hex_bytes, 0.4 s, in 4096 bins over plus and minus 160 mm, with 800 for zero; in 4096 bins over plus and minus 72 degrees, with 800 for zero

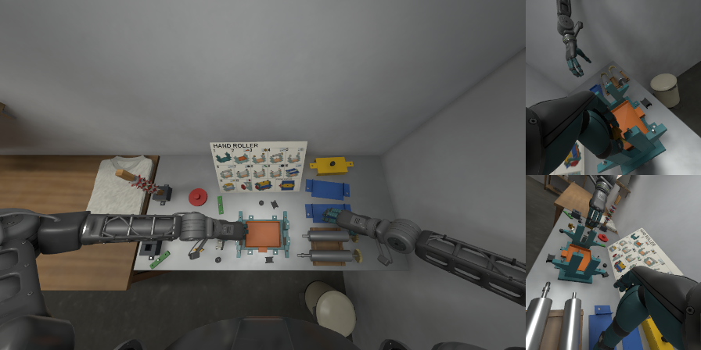R 295 720 65, 0 100 1, -85 0 53, 96, tips 15 -12 123, 21 106 124, 4 106 125, -13 107 122. L -105 749 31, 0 100 1, -100 0 0, 19, tips 15 -27 124, 21 -63 126, 4 -60 125, -13 -63 122. Base. Head 0 69. Camera 1722, 0 93 36, 100 0 0

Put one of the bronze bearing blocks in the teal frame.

8008008008008008000008008008008008008008008008008008008008087D58E383880282BF55800800800800800800800800800800800800800800800800800
